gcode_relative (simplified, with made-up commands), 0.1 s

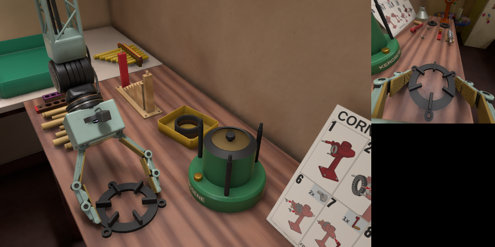R 641 -289 801, 3 -69 -72, -100 -5 0, 144. Camera 480 -800 1397, 44 69 -58, 84 -54 0

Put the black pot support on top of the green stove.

G91 G1 X1.2 Y-0.2 Z13.3 A-0.1 B0.0 C0.3 S132.6
